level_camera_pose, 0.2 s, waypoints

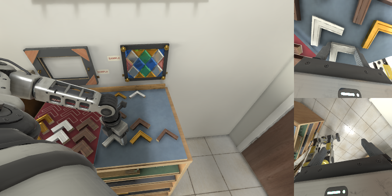R 440 185 -107, 0 100 0, 82 0 -57, 110. L -130 514 294, 0 100 0, 81 0 -59, 71. Base. Head 35 43. Camera 545, 0 68 73, 100 0 0
R610546223500600500582500443110 L467629323500600500581500441071 B500500500 E500500

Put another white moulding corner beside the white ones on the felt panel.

L467628323500600500581500441061
